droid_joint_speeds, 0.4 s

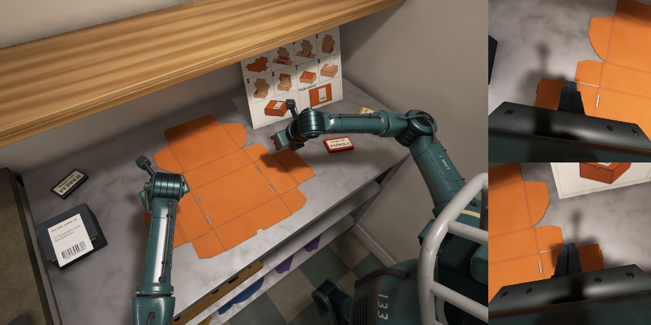R joints 98 39 -89 95 68 -85 68, 584 -195 66, 50 -12 -86, -20 -98 2, 1. L joints 93 35 -81 76 75 -74 30, 655 195 70, 50 -9 -86, -20 -98 -1, 0. Torso joints 260. Base. Camera 218 325 751, 44 -44 -79, -67 -74 4

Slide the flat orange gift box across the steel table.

[-0.20, -0.03, -0.07, -0.11, -0.19, 0.20, 0.01, 1.00, -0.21, -0.15, -0.03, -0.25, -0.12, 0.24, -0.07, 1.00, 0.000, 0.000, 0.000, 0.000]
